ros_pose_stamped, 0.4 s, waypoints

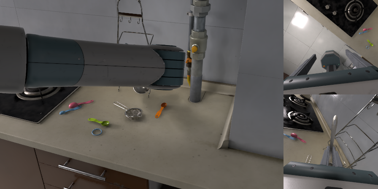R 629 -745 161, 88 2 -48, 22 -90 38, 11. L 611 -88 420, 0 0 -100, 0 -100 0, 128. Camera -503 -360 751, 80 -31 -51, -38 -92 -4
right_pose: {position: {x: 0.6287, y: -0.7445, z: 0.1608}, orientation: {x: 0.836, y: 0.198, z: 0.500, w: 0.109}}
right_gripper: {position: 0.0111}
left_pose: {position: {x: 0.6106, y: -0.0877, z: 0.4200}, orientation: {x: -1.000, y: -0.001, z: 0.001, w: 0.001}}
left_gripper: {position: 0.1280}

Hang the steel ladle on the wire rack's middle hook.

right_pose: {position: {x: 0.6497, y: -0.7447, z: 0.1735}, orientation: {x: 0.796, y: 0.046, z: 0.580, w: 0.169}}
right_gripper: {position: 0.0000}
left_pose: {position: {x: 0.6104, y: -0.0877, z: 0.4200}, orientation: {x: -1.000, y: -0.001, z: 0.000, w: 0.000}}
